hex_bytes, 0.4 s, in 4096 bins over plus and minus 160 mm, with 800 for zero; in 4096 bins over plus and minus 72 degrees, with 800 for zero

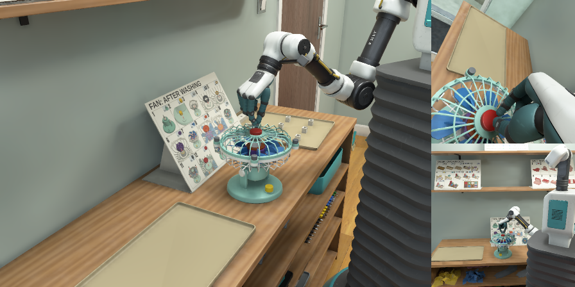R 105 402 1051, 0 100 0, -76 0 -65, 0, tips 15 38 123, 17 55 124, 6 44 67, -10 41 59, -22 40 53. Base. Camera 627, -1 41 91, 100 2 0

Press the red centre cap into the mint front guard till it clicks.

80C7F0701800800800FA47FF7E68047FA81B8058007FF8287FD7F58238067FA822800800800
